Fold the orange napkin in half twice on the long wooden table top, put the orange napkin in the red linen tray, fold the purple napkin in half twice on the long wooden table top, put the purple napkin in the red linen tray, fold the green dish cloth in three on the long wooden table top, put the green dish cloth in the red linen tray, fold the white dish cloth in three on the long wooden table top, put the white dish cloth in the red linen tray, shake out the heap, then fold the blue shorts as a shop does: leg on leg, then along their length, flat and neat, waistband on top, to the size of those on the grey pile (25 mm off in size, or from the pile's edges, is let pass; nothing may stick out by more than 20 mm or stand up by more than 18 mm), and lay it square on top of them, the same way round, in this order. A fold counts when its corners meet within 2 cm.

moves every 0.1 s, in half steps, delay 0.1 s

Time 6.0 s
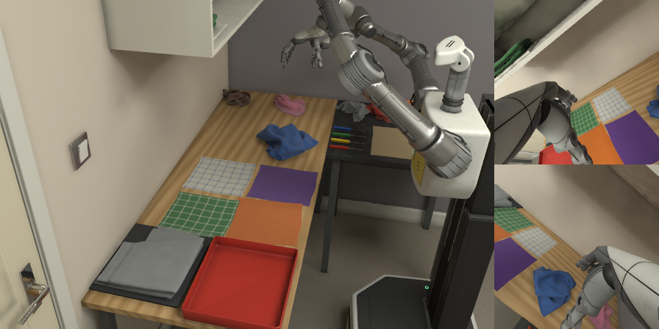C532 R587697761500600500401500515104t509490633i525612635m507613635r489613631e685692777 L548660666500600500599500485104t509510633i525388635m506387635r489387631e580635579

hold
hold
hold
hold
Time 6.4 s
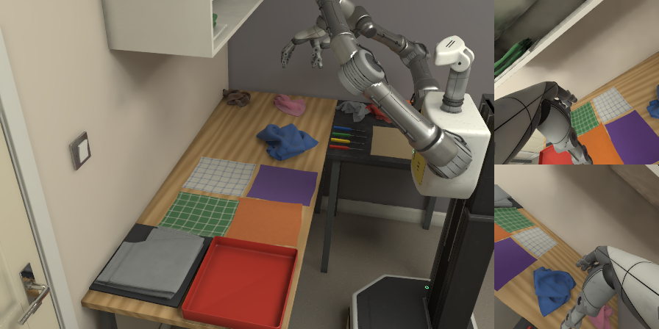C532 R587697761500600500401500515104t509490633i525612635m507613635r489613631e685692777 L548660666500600500599500485104t509510633i525388635m506387635r489387631e580635578

L504500500502500500500
L504504504506500498500
L506510510514498492500e490510496
L510518518524496488500e488514490
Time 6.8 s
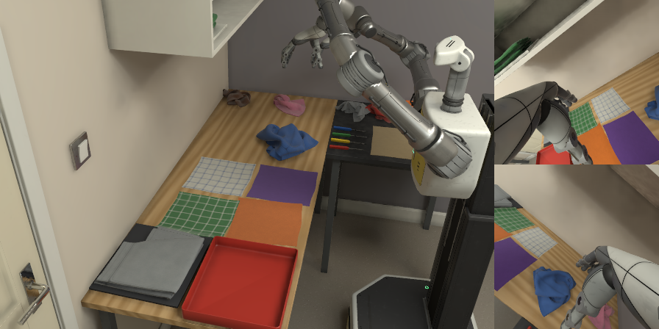C532 R587697761500600500401500515104t509490633i525612635m507613635r489613631e685692777 L549661668503600505599498485104t509510633i525388635m506387635r489387631e579636578

L514524528532496482500e482520484
L520528534540494476500e476528480
L526528540548490468500e472532476
L534524544554484456500e470540470
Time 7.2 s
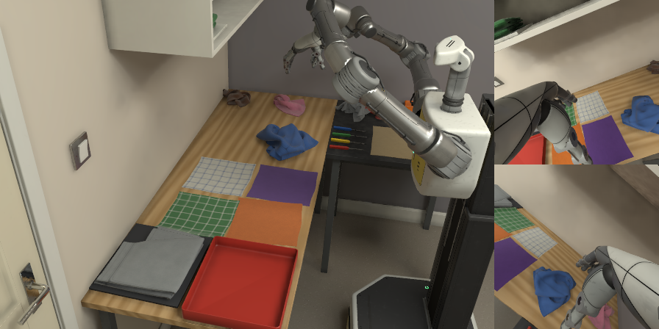C532 R587697761500600500401500515104t509490633i525612635m507613635r489613631e685692777 L553667677518593532598485488104t509510633i525388635m506387635r489387631e575640573

L540518544560480446500e468544464
L542508540564474434500e468550458
L540496532568468420500e466556452
L534484524565462406500e468562450
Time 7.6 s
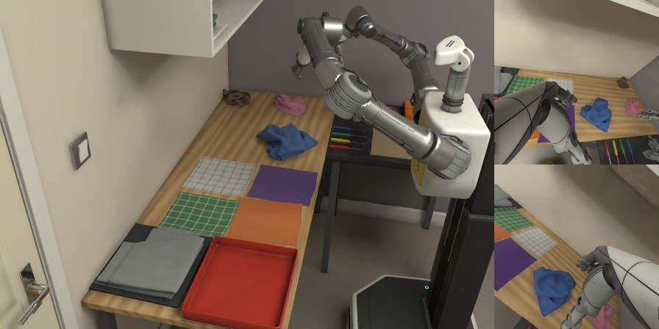C532 R587697761500600500401500515104t509490633i525612635m507613635r489613631e685692777 L563667688543554572584446490104t509510633i525388635m506387635r489387631e568649564

L522472512565458394500e470566446
L502466500561454382500e472572442
L480466484557450368500e476574440
L454474466555448356500e480578438
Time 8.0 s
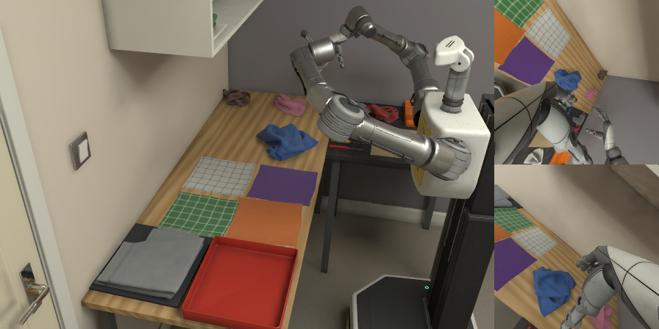C532 R587697761500600500401500515104t509490633i525612635m507613635r489613631e685692777 L563658690527482594521405475104t509510633i525388635m506387635r489387631e563662552

L428488450551448350500
L406512437549446346500
L394542423547446342500
L390576411547444342500
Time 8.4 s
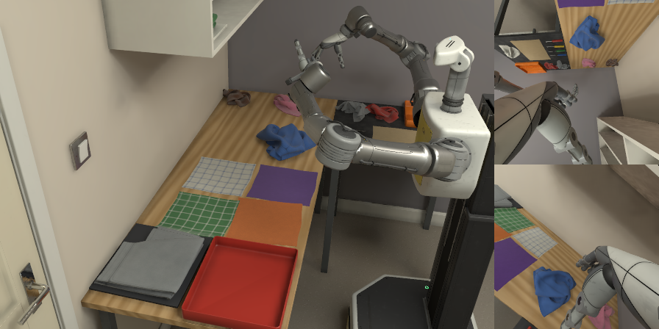C532 R587697761500600500401500515104t509490633i525612635m507613635r489613631e685692777 L541659677451462578445444438104t509510633i525388635m506387635r489387631e562676538

L393608401547442344500
L407636394545440350500e512574438
L425658386545436356500e518564442
L449668382541430368500e520562448
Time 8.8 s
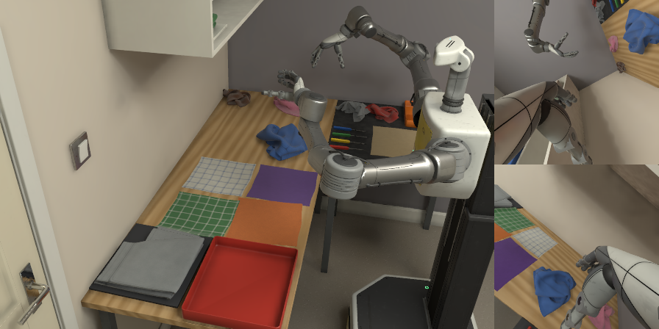C532 R587697761500600500401500515104t509490633i525612635m507613635r489613631e685692777 L519689655413526542466530411104t509510633i525388635m506387635r489387631e565691525

L475676380537426378500e522558448
L499676380531426388500e526544450
L521666382525426402500e526538454
L537654384518426414500e524534462
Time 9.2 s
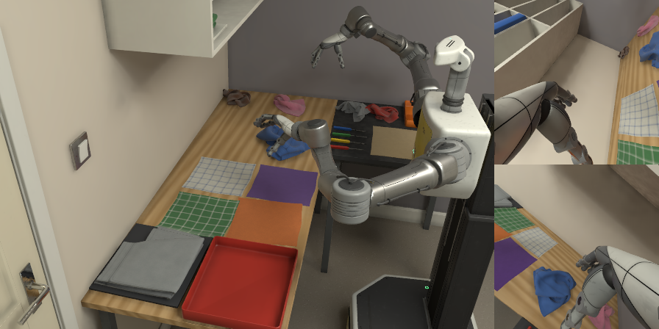C532 R587697761500600500401500515104t509490633i525612635m507613635r489613631e685693777 L518728629445582516547547425104t509510633i525388635m506387635r489387631e570702514

L549634392512430428500e522524468
L555616402506436440500
L556596412500442450500
L554578424498450460500
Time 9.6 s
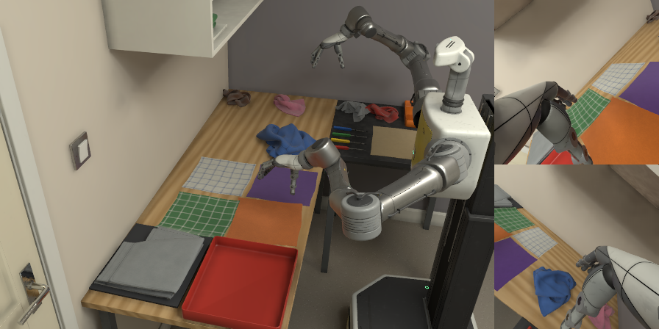C532 R587697761500600500401500515104t509490633i525612635m507613635r489613631e685693777 L530754608482598505590518461104t509510633i525388635m506387635r489387631e576707506

L548560438496460470500
L538542452496470478500
L528526468496480484500
L516514482496490492500
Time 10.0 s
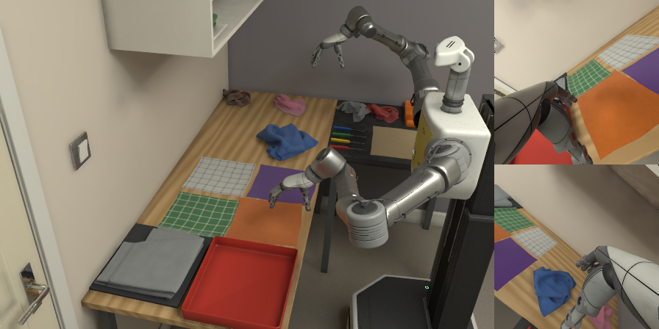C532 R587697761500600500401500515104t509490633i525612635m507613635r489613631e685692777 L539764597499600501599502483104t509510633i525388635m506387635r489387631e579709503

hold
hold
hold
hold
hold
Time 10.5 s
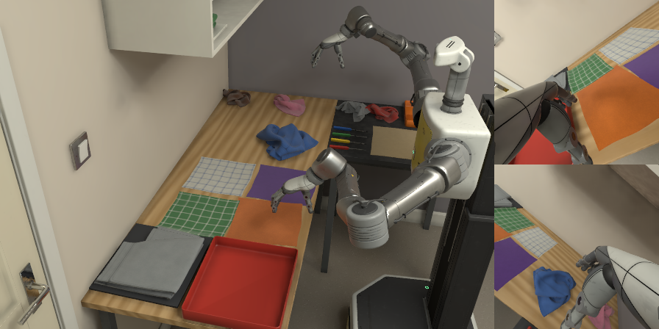C532 R587697761500600500401500515104t509490633i525612635m507613635r489613631e685692777 L540765596500600500599500484104t509510633i525388635m506387635r489387631e578709503

L504498496
hold
hold
L502498498
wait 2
R502500498
R500506500498502500500
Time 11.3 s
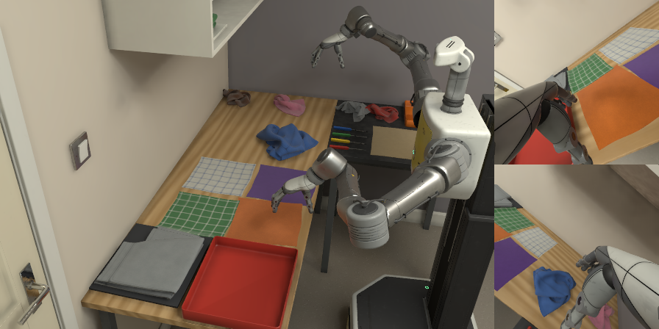C532 R587697761500600500401500515104t509490633i525612635m507613635r489613631e685693777 L540764596500600500599500484104t509510633i525388635m506387635r489387631e579709503

R498516502496506500500e494510502
R494526504494508498500e490520504
R488538504492510498500e484526504
R484548502490512498500e482534504
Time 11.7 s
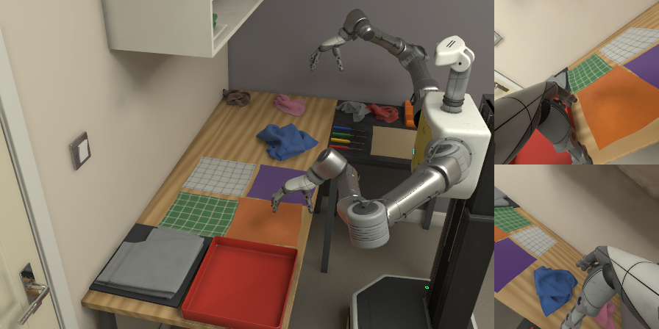C532 R585703762501600495402502521104t509490633i525612635m507613635r489613631e684697778 L540764596500600500599500484104t509510633i525388635m506387635r489387631e579709503

R478558496488514496500e478546506
R472568488486514496500e468554506
R464576478484514494500e456556502
R456582464484514494500e448562500
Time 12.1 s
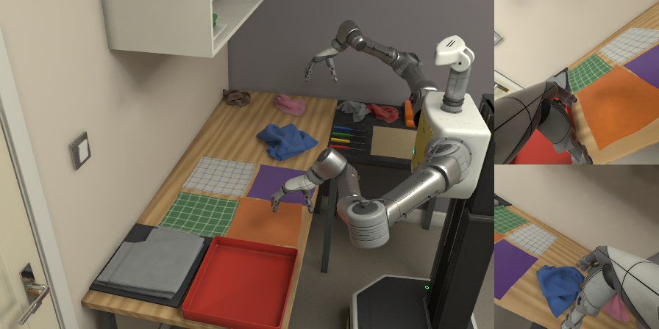C532 R579718760504599484405509530104t509490633i525612635m507613635r489613631e677708779 L540764596500600500599500484104t509510633i525388635m506387635r489387631e579709503

R448584448486512494500e434562496
R442586432488510494500e426568492
R436580414490506494500e414560486
R433578394490504494500 L502498498
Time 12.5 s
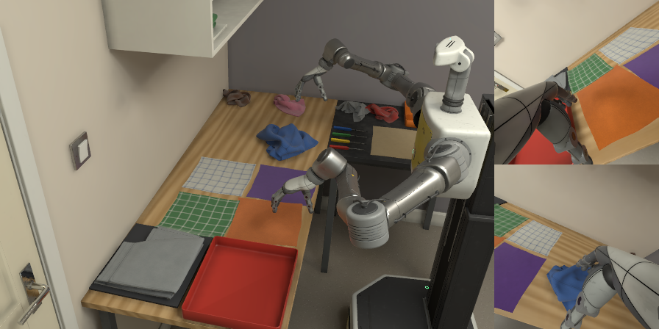C532 R566736746509596475408518536104t509490633i525612635m507613635r489613631e662721778 L540764596500600500599500484104t509510633i525388635m506387635r489387631e579709503

R433572374492500494500e394548473
R437562360496498496500e388540465
R443554350500496498500e384530457
R453546344504494502500e384518451
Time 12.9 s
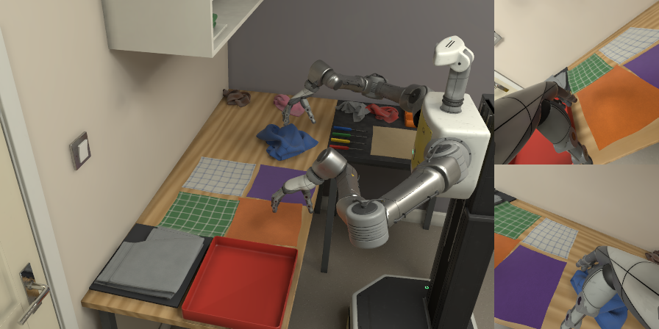C532 R552750718514595472409523534104t509490633i525612635m507613635r489613631e639729771 L540764596500600500599500484104t509510633i525388635m506387635r489387631e579709503

R463538342506490504500e388508447
R473530346508488504500e390496441
R485524352510488506500e394488435
R495520362512488508500e402478435
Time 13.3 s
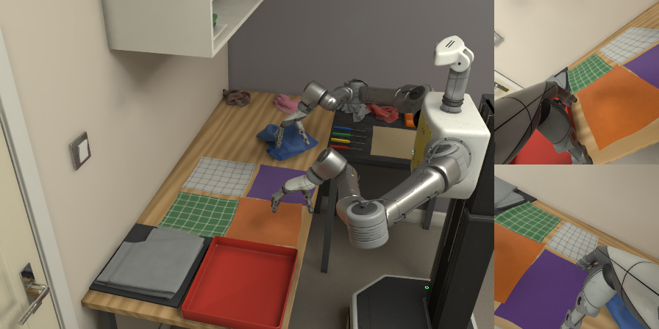C532 R546758686514597480406519529104t509490633i525612635m507613635r489613631e615728759 L540764596500600500599500484104t509510633i525388635m506387635r489387631e579709503

R503518376514488510500e414472438
R509516392514488512500e424468438
R514514408512488512500e436468442
R516512422510490510500e446468448
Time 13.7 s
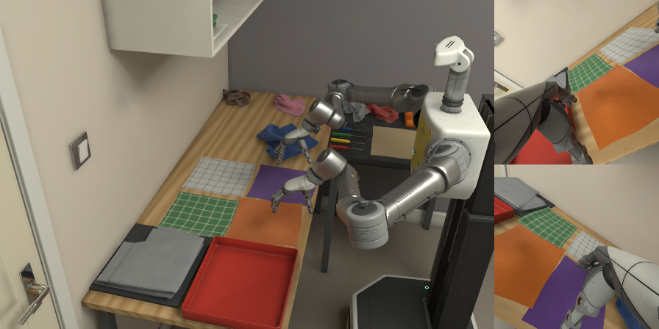C532 R546762663507599492403509522104t509490633i525612635m507613635r489613631e598721745 L540764596500600500599500484104t509510633i525388635m506387635r489387631e579709503

R516510438510490510500e456470454
R514508452508492510500e466472462
R512506466506494508500e476478472
R510504476504496504500e482482478
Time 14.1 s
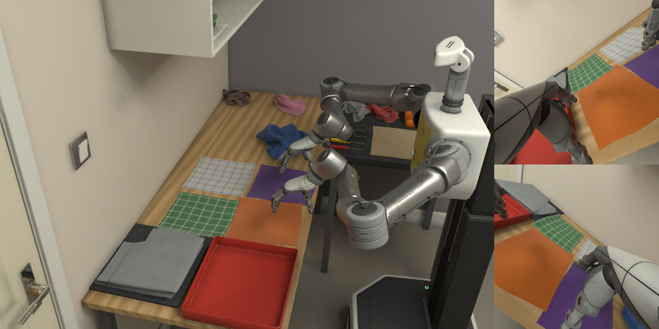C532 R549764652501600499401501517104t509490633i525612635m507613635r489613631e590715737 L540764596500600500599500484104t509510633i525388635m506387635r489387631e579709503

R508502488504496502500
R504500496
R502498500
hold
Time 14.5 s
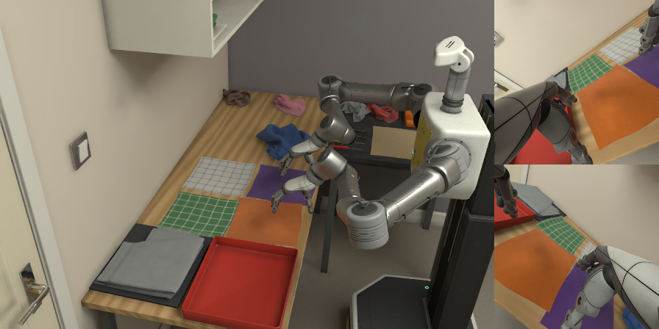C532 R549765650500600500401500515104t509490633i525612635m507613635r489613631e588714735 L540764596500600500599500484104t509510633i525388635m506387635r489387631e579709503

hold
hold
hold
R504496502
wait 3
R502504500t500502501i500498501m500497500r500497500 L500504500t500497501i500503501m500503500r500503500
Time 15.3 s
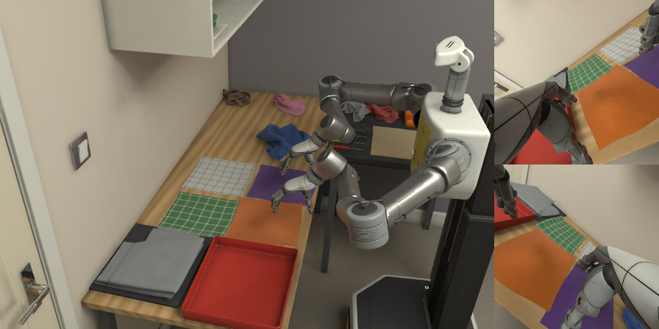C532 R549764650500600500401500515104t509490633i525612635m507613635r489613631e588714735 L540764596500600500599500484104t509510633i525388635m506387635r489387631e579709503

R500510498t501506501i500494501m500494500r500494500 L500510502t501494501i500506501m500506500r500506500
R498516496t501509500i500491500m500491500r500491500 L498516502t501491500i500509500m500509500r500509500
R496522496t502510500i500492499m500490500r500490500 L496520502t502490500i500510500m500510500r500510500
R494526496t502510500m500489500r500489500 L496526502t502491499i500509499m500511500r500511500
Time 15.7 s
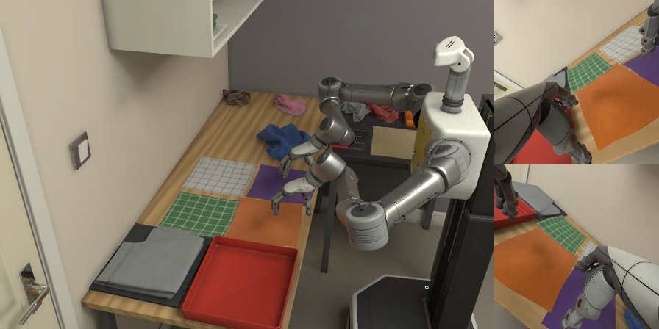C532 R549768650500600500401500515087t510500634i525601636m506603635r489604631e588716734 L539768596500600500599500485087t510500634i525398636m506397635r489396631e579711504

R494528494t502510500i500495499m500489500r500489500 L496528502t502490500i500509500m500511500r500511500
R496530494t502510500i500493500m500489500r500489500 L496528502500500500500t502490500i500510500m500511500r500511500
R496530496t502511500i500490500m500489500r500490500 L498530502t502490500i500511500m500511500r500510500
R498530496t502511500i500490500m500489500r500490500e502518498 L498530502t502489500i500511500m500511500r500510500
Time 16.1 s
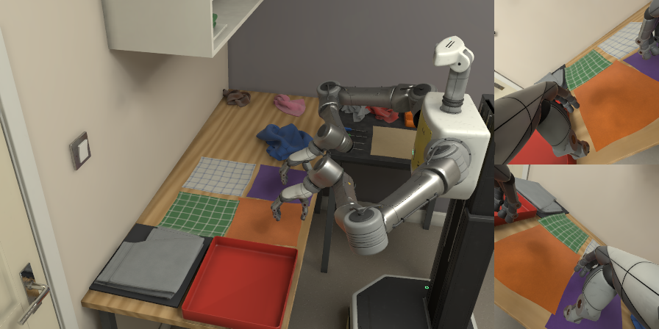C532 R547774648500600500401500515063t512512634i525593635m506589635r489589631e588721732 L538774596500600500599500485061t512488634i525411636m506411635r489410631e579716504

R498530496498500502500t502510500i500489500m500489500r500489500e500516492 L498530502t502489500i500511500m500511500r500511500
R498530496t501509500i500489500m500495500r500495500 L498530500t502490501i500505500m500505500r500505500
R498530498t500502500i500490500m500495500r500495500 L500530502t500498500i500505500m500505500r500505500e500518504
R498530500t500502500i500495500m500497500r500497500 L500528502500498500500t500498500i500504500m500503500r500504500e498514506
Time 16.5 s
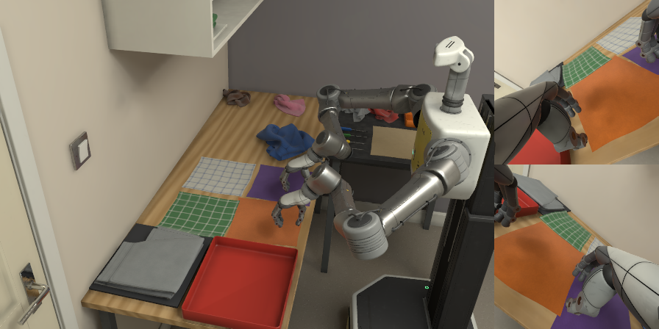C532 R546781647500600500401500515041t514523634i525580635m506580635r489580631e588724731 L537781596500600500599500484040t514477634i525420636m506420635r489420631e579720505

R500530500t500498500i500501500m500499500r500497500 L500530502t500498500m500502500
R502530500t501510498i500496499m500497499 L500530502t501485497i499508498m500504499
R502530500t500500501i500499500m500499500 L502530500t500499500i501500500m500501500
R502530500t500501500 L502530500i500498500
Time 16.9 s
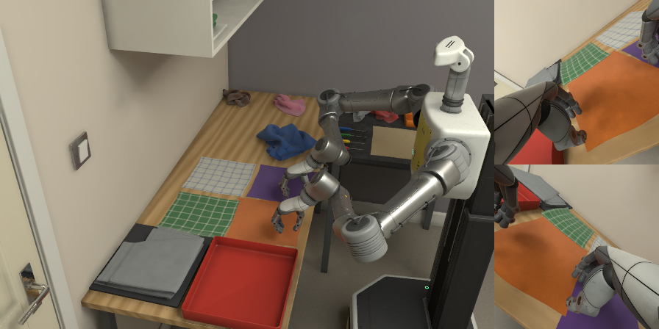C532 R546788647500600500401500515033t515527633i525576635m506576635r489577631e589729731 L536788596501600500599499485027t516469633i524427635m506425635r489423631e579724506

R502528500t500510498i500494499m500496499 L504530500
R502528502t500501500i500499500m500501500 L502526502i500499500
R502526502t500498500i500501500m500501500 L502524502
R502520500t499494501 L502518500
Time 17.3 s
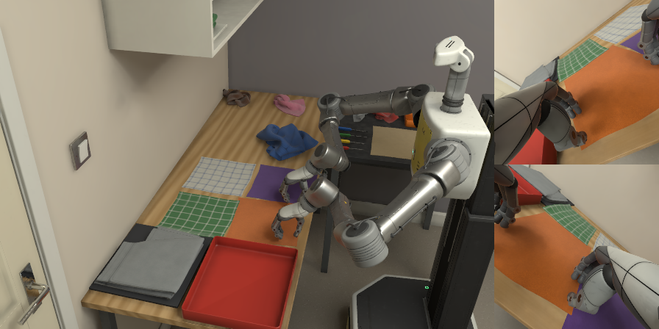C532 R546794647500600500401500515032t515528634i525575635m506576635r489577631e591733730 L537794597501600500599499485035t514475634i525424635m506424635r489423631e580728506

R502512500e500504498 L502512500
Re498498498
R502500502
hold
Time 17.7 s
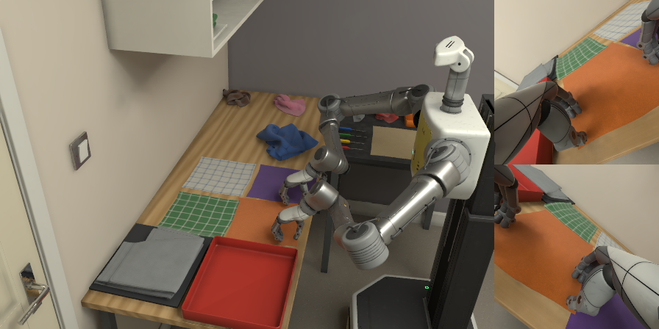C532 R546796647500600500401500515035t514525634i525577635m506576635r489577631e591733730 L537796597500600500599500485036t514475634i525424635m506424635r489423631e580730506

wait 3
L502498502
hold
hold
L502498502
hold
hold
R502504500 L502504502
R502510500 L502510502
R502514500 L502512500
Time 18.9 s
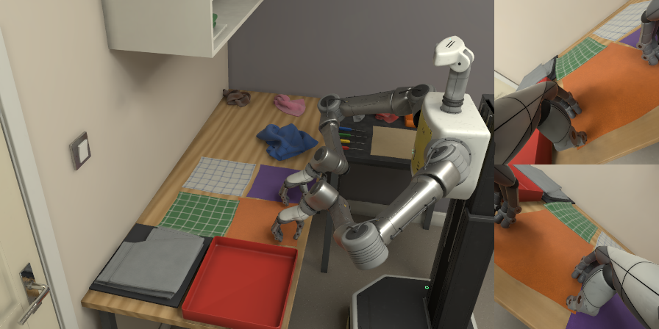C532 R546797647500600500401500515035t514525634i525577635m506576635r489577631e591734730 L537797597500600500599499485036t514475634i525424635m506424635r489423631e580731507

R502512500 L502510500
L502506502
L502502502
R502502502
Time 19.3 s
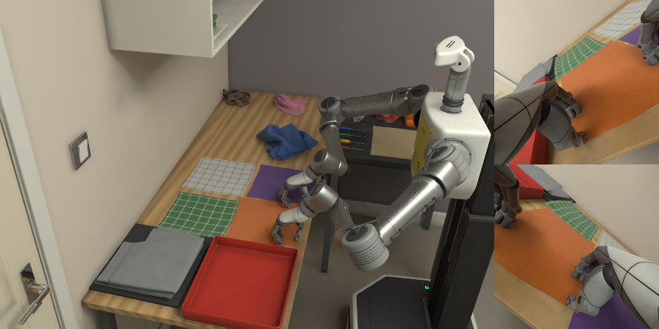C532 R546799647500600500401500515035t515526634i525577635m506576635r489577631e591735730 L537799597500600500599500485035t514475634i525424635m506424635r489423631e581732507

Rt500499501m500500501 Lm500499500
Rt500501501m500499501r500498500 Lt500498500i500501500m500501500r500502500
Rt501504500i500496500m500496500r500495500 Lt501495500i500504500m500504500r500505500
Rt501505500m500495500r500495500 Lr500505500
Rt501505500m500495500r500495500 Lt501496500i500504500m500504500r500505500
Rt501505500i500496500m500495500r500495500 Lt501496500i500504500m500504500r500505500
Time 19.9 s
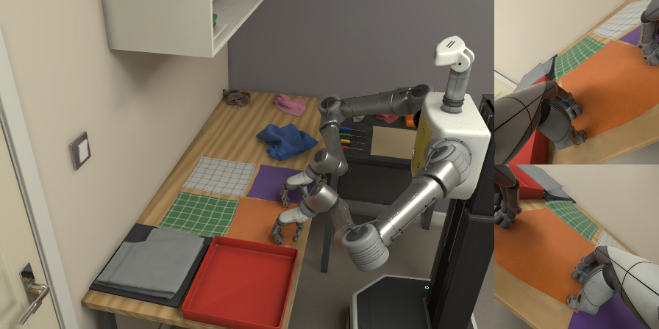C532 R546799647500600500401500515029t515528634i525573635m506572635r489573631e591735730 L537799597500600500599500485028t515471634i525427635m506428635r489428631e581732507

Rt501505500m500495500r500495500 Li500504500m500504500r500505500
Rt501505500i500496500m500495500r500495500 Lt501496500i500504500m500504500r500505500
Rt501505500i500496500m500495500r500495500 Lt501496500i500504500m500504500r500505500
Rt501505500i500496500m500495500r500495500 Li500504500m500504500r500505500
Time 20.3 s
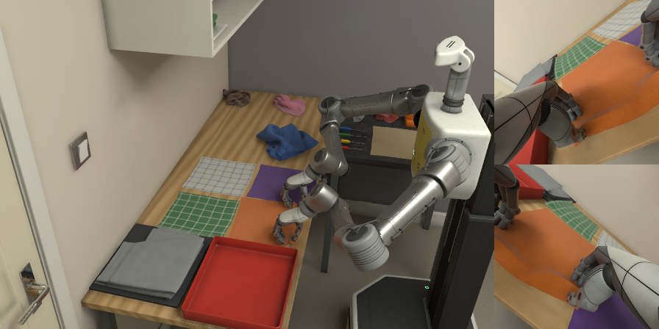C532 R546798647500600499401500515019t515532635i525569635m506566635r489566631e591735730 L537799597500600500599500485020t516468634i525432635m506432635r489434631e581732507

Rt501506500i500496500m500495500r500495500 Lt501496500i500504500m500504500r500505500
Rt501506500i500496500m500495500r500495500 Lt501496500i500504500m500504500r500505500
Rt501506500i500496500m500495500r500495500 Lt501496500i500504500m500505500r500505500
Rt501506500i500496500m500495500r500495500 Lt501496500i500504500m500505500r500505500
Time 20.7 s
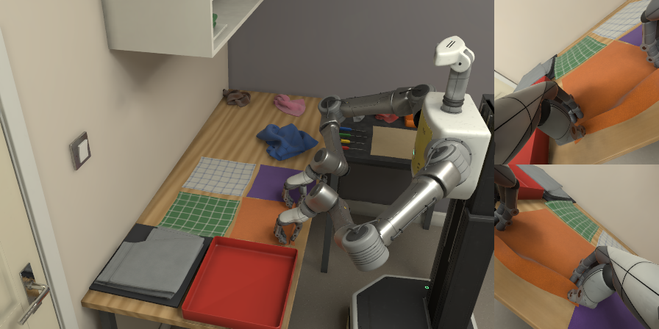C532 R546798647500600499401500515009t516537635i525564635m506560635r489560632e591735730 L537799597500600500599500485011t516464634i525436635m506437635r489441631e581732507

Rt501506500i500496501m500495500r500495500 Lt501496500i500504500m500505500r500505500
Rt501507499i500496500m500495499r500494500 Lt501496500i500504500m500505500r500505500
Rt501507500i500494500m500494500 Lt501496500i500505500m500505500r500504500
Rt501505499i500493499 Lt501495500i500505500m500505500
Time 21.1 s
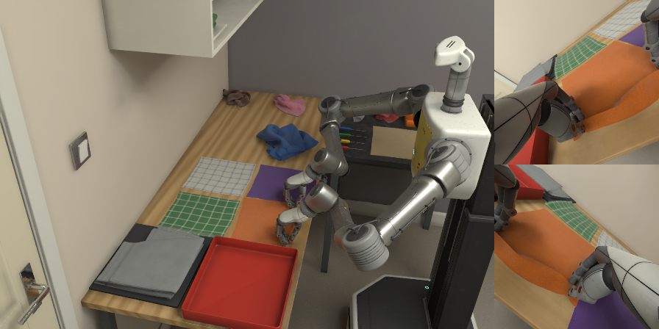C532 R546798647500600499401500515000t517542635i525559636m506555636r489553632e591735730 L537799597500600500599500485002t517460634i525441635m506443635r489447632e581732507

Rt500502499 Lt501495500i500505500m500505500
Rt502513496i499494498m500496498 Lt500498499i500506499
Rt504531488i497487494m499491495 Lt501488497i498506498m500504498
Rt506545477i495479489m499487492 Lt504470488i496515494m499509495
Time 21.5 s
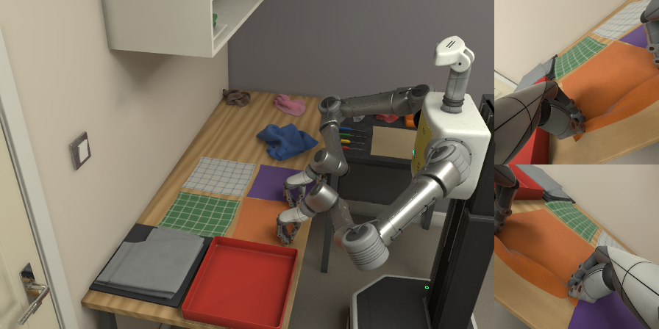C532 R546798647500600500401500515000t517541636i525555636m507553636r489552632e591735730 L537798597500600500599500485000t517461635i526446636m506446636r489448632e581732507

Rt507549472i494476487m499485491 Lt506456477i494522488m499513492
Rt507547472 Lt506455474i493525487m499514492
Rt507547473 Lt506458475
Rt507546473 L502504498500500500500t506460476i492527486
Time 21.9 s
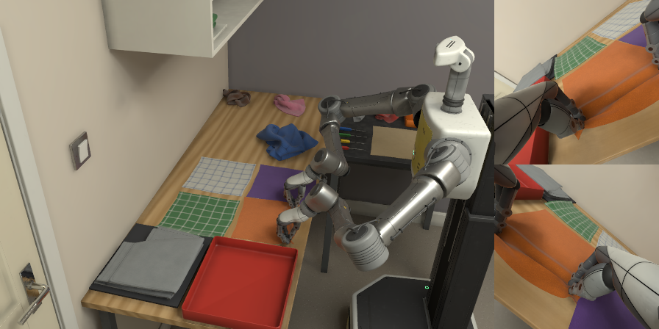C532 R546798647500600499401500515000t517544635i525555636m505553636r489552632e591735730 L537798597500600500599500485000t518453633i526444636m505447635r489448632e581732507

Rt507546473 Lt505460476m500514492
R502506502t507546473 Lt505460476
Rt507546473 Lt505460476
Rt507546473 Lt505460476
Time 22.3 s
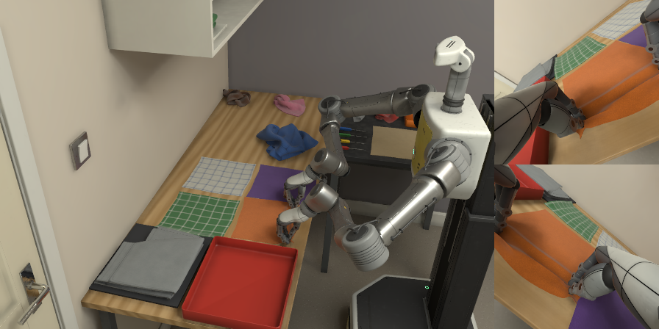C532 R546798647500600500401500515000t517545635i525556636m505553636r489552632e591735730 L537798597500600500599500485000t518452633i526444636m506447636r489448632e581732507

Rt507546473 Lt505461476
Rt507546473 Lt505461476
Rt507546473 Lt506460476
Rt507546473 Lt506460476
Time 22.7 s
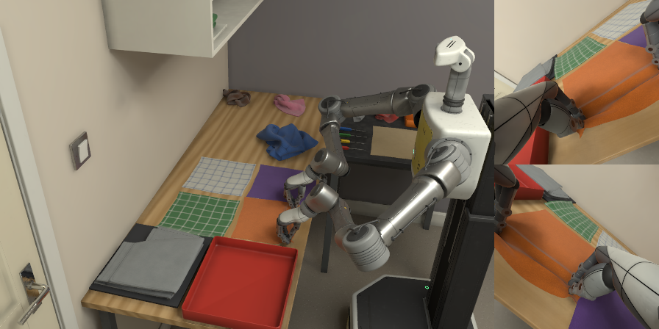C532 R546798647500600500401500515000t517545635i525556636m505553636r489552632e591735730 L537798597500600500599500485000t518453634i526444636m506447636r489448632e581732507

Rt507546473 Lt506460476
Rt507546473 L502506498t505460476
Rt507546473 Lt505460476
Rt507546473 Lt505460476
Rt507546473 Lt505460476
Rt507546473 Lt505460476
Rt507546473 Lt505460476
Rt507546473 Lt505460476
Rt507546473 Lt505460476
Rt507546473 Lt505460476
Rt507546473 Lt505460476
Rt507546473 L502504498t505460476
R500500502t507546473 L500500498t505460476e494492504
R498494502t507546473 L498492500t505460476
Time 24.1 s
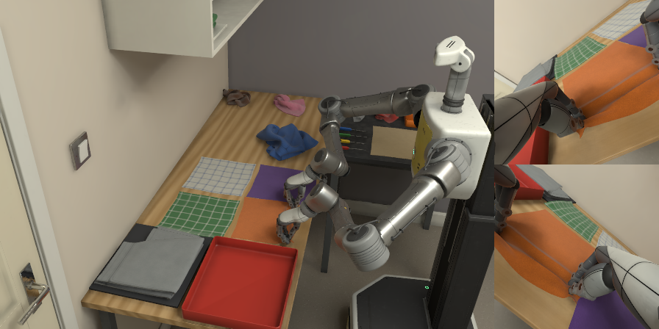C532 R546798647500600500401500515000t517545635i525556636m505553636r489552632e591735730 L537798597500600500599500485000t518452634i526444636m506447636r489448632e581731507

R496482502t507546473 L496480500t505460476
R496470504t507546473 L496468502t505460476
R494466504t506545473e492474502 L494464504t505460476
R488462504t506544473 L488464502t505461476
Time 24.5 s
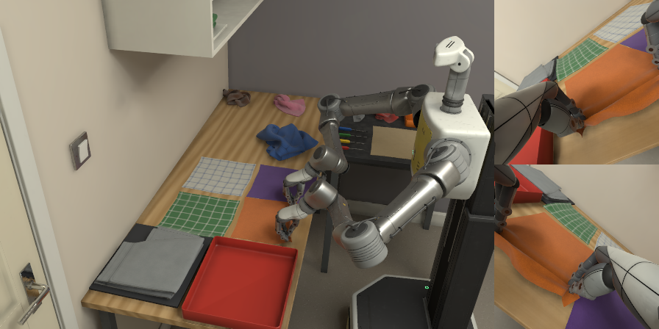C532 R544793647500600499401500515000t518547635i525557636m505552636r489552632e590732730 L535793597500600500599500485000t518452634i526444636m506446636r489448632e579728507

R484466506t506544473 L484466502t505461476
R482472506t506544473 L482468504t505460476
R478472506t506543474 L480470504t505460476
R478470506t506543474 L478472504t505460476
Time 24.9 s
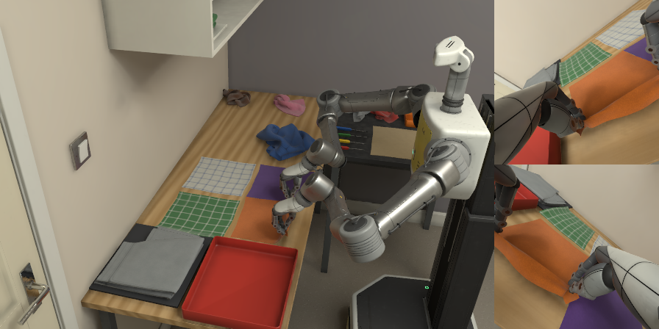C532 R540787648500600500401500515000t518547635i525557636m505552635r489552632e589727730 L531787598501600500599499485000t518452634i526444636m506447636r489448632e577724508

R478474506t506543474 L474474504t505460476
R472476506t506543474 L472476506t505460476
R468478508t506543474e492478496 L468478506t505460476e486480512
R466478510t506543474e492478496 L466478506t505460476
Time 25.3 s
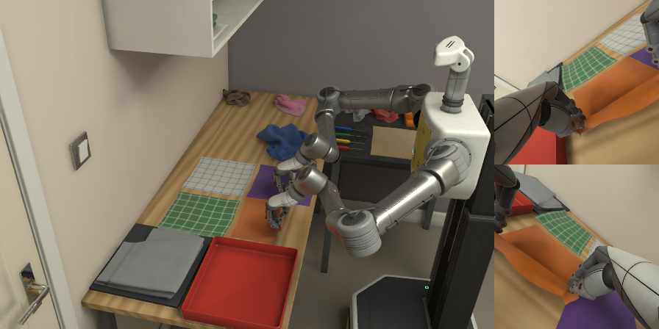C532 R534782649500600500401500515000t518547635i525557636m505552635r489552632e587723730 L525782599501600500599499485000t518452634i526444636m506447636r489448632e575720510

R468482508t506543474e494484496 L466482506t505460476
R468486508t506543474e494488494 L468486506t505461476
R474490508t506543474 L474488504t505460476
R482492506t506543474 L482492504t505460476
